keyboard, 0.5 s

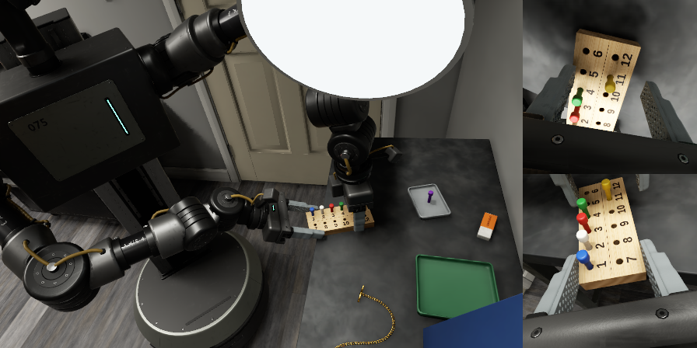R -7 636 476, 88 47 7, 8 0 -100, 60. L 79 615 473, 0 100 0, 7 0 -100, 67. Camera 654, -14 69 71, 98 20 0

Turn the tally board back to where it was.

R> x11 L> f8 w5 z11
